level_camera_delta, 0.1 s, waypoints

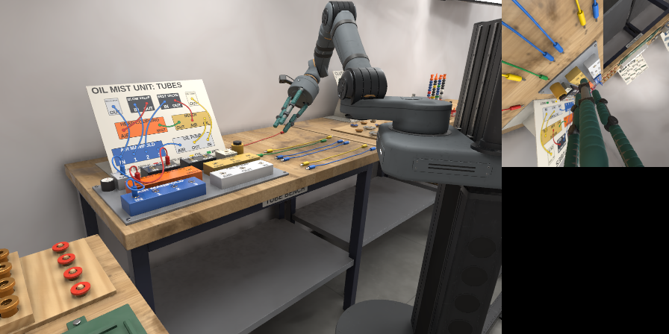R 106 235 1117, -50 60 -62, 75 -5 -66, 28. Base. Camera 1184, 0 33 94, 100 0 0

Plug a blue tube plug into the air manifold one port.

R523532516485520492500
